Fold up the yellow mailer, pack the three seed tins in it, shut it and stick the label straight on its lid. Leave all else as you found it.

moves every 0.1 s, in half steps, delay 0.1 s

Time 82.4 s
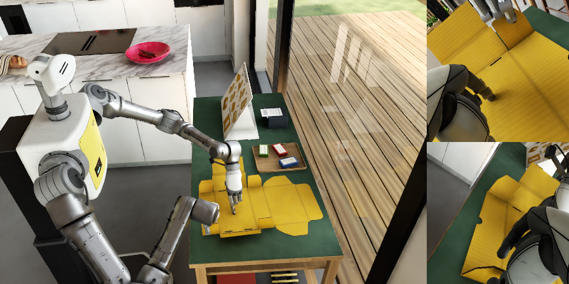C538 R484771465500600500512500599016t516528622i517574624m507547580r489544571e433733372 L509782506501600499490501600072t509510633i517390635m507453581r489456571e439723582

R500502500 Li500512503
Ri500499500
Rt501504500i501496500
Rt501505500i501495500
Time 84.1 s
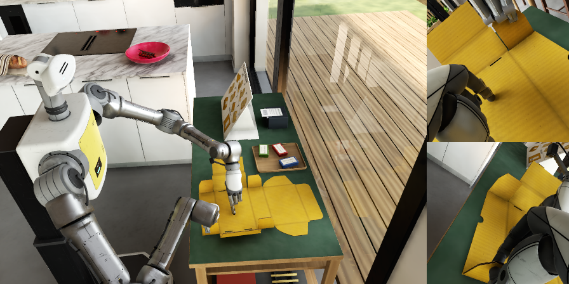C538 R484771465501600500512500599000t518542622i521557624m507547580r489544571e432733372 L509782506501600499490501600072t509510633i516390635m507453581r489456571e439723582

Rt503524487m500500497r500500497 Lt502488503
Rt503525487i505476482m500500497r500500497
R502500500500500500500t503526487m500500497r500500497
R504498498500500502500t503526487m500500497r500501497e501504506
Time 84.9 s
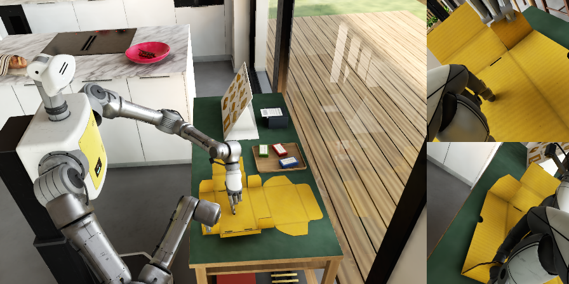C538 R486771466498600500511500599000t518543622i520556623m507547571r489545563e434733373 L509782506501600499490501600072t509510633i516390635m507453581r489456571e439723582

R554490504497502514500t503526487r500501499
R560496506499502514500t503526487m500501498
R564506507498502516500t503526487m500501499 Li503512503
R562516506498502516500t503526487
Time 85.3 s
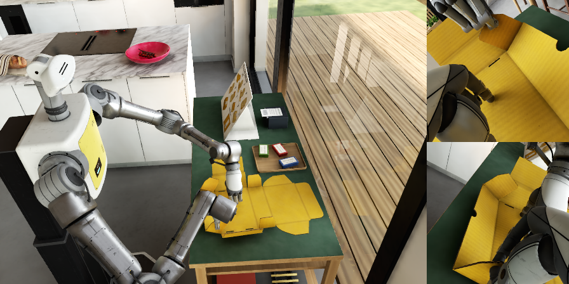C538 R495768466487599499511502599000t518543621i520556623m507548568r489546560e444729378 L509782506501600499490501599072t509510633i514391635m507453581r489456571e439723581

R556524504497502514500t503526487
R544530505497502512500t503526487 Li504512503
R534530504499502510500t503526487
R524528503499500508500t503526487
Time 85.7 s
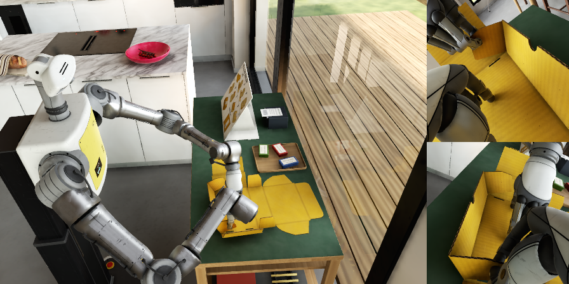C538 R505770467477597498510505599000t518543621i520556623m507549567r489546560e453725386 L509782506501600499489501599072t509510633i515391635m507453581r489456571e439723582

R516524502497500506500t503523489i505478484
R508518503498502502500t501511496i502489494
R502512502t500499500i500500501 Li504512503
Ri500501500
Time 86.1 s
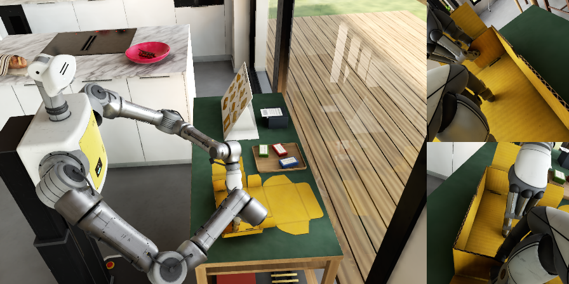C538 R509774468470596497510506599000t518543621i520556623m507549567r489546560e456724391 L509782506501600499489501599072t509510633i515391635m507453581r489456571e439723582

Rt500499500
Rt500499500i500501499 Li504512503
Rt500498500i500502500
Rt499494500i499507500m500499502r500499502
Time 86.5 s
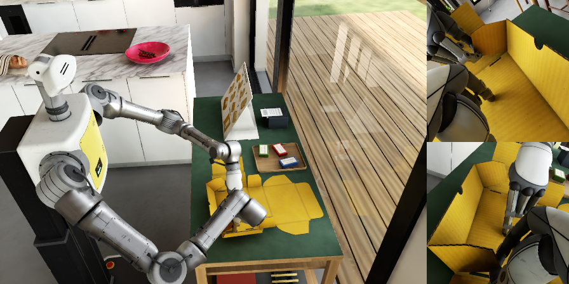C538 R509775468471596497510506599000t518540621i520558624m507549568r489546560e456725390 L509782506501600499489501599072t509510633i516390635m507453581r489456571e439723582

Rt498490501i498512500m500499506r500498505
Rt498488501i498513500m500498508r500499506 Li504512503
Rm500499508r500499506
Rt499497500i499504500m500500506r500499505
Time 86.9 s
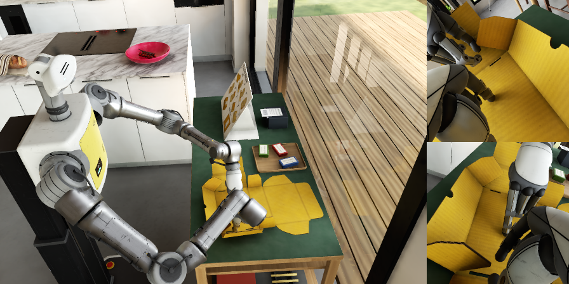C538 R509775468471596497511506599009t517532622i519568623m507547572r489545564e456725390 L509782506501600499489501599072t509510633i516390635m507453581r489456571e438723582

Rr500499504
R500472500t500501500
R502432500m500500501
R516416504500498496500 Li505512503
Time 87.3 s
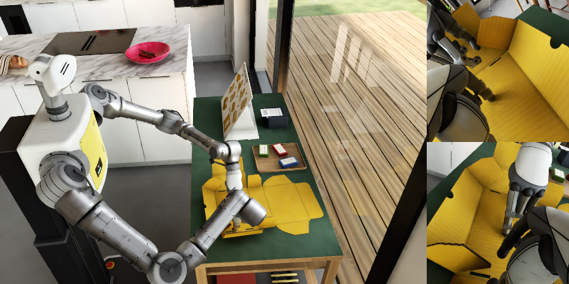C538 R509775468471596497511506599017t516527622i518574623m507547579r489543571e456724390 L509782506501600499489501599072t509510633i516390635m507453581r489456571e438723582

R534424506501494492500
R558452506503488488500
R580482508504486482500
R589502511504484478500
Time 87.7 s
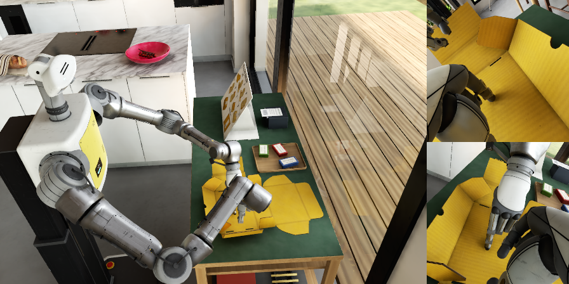C538 R516758468477597497506504600016t516528622i517574623m507547580r489543571e462717391 L509782506501600499488501599072t509510633i516390635m507453581r489456571e438723582

R591506512505484476500
R590504509505484476500
R584504509505486476500
R556504506502490482500
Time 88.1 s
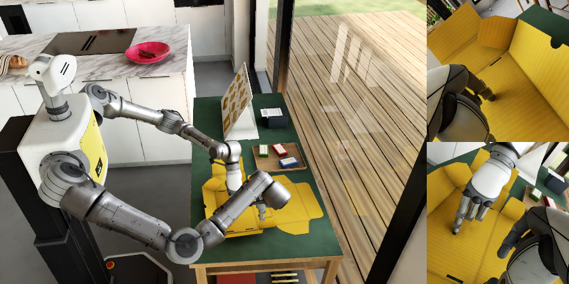C538 R536759470492600499495501600016t516528622i517574623m507547580r489543571e470710402 L509782506501600499488501599072t509510633i517390635m507453581r489456571e438723582

R524502503 Li504512503
hold
Lt501490502
R500502498
